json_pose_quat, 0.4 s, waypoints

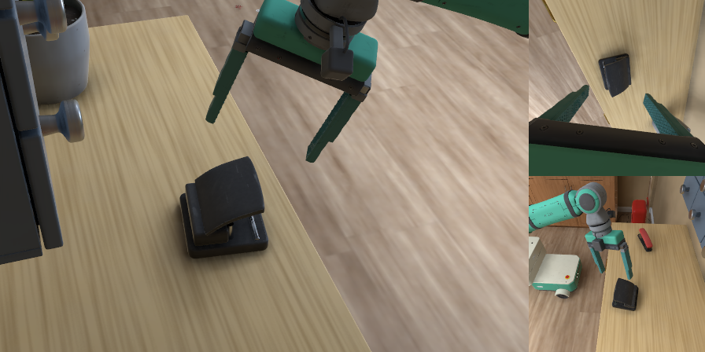R 553 -548 166, 25 -28 -93, 85 -40 35, 118. Camera 795 102 679, -27 -72 -64, -95 33 3
{"arm": {"position": [0.553, -0.548, 0.166], "rotation": [0.187, 0.836, 0.514, 0.034], "gripper": 0.118}}

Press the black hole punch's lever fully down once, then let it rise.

{"arm": {"position": [0.536, -0.529, 0.208], "rotation": [0.182, 0.837, 0.515, 0.035], "gripper": 0.128}}
